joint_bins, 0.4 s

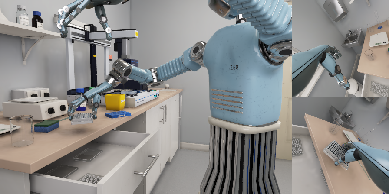R joints 25 67 -18 114 40 -76 47, 530 -335 200, -15 -3 -99, 97 -19 -14, 78, tips 26 82 125, 25 177 113, 6 177 115, -12 174 111, -29 167 91. L joints 114 34 -70 83 -113 88 -106, 594 -79 502, 0 0 -100, -100 0 0, 108, tips 16 -23 126, 25 -155 127, 6 -155 127, -11 -156 122, -28 -156 103. Torso joints 427. Camera 734 591 392, -44 -89 -12, -89 45 0

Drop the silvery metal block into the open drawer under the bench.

107 150 136 141 163 168 84 150 128 128 128 128 128 128 128 128 128 128 128 128 128 128 128 128 128 128 128 128 128 128 255 128 128 128 128 128 128 128 128 128 128 128 128 128 128 128 128
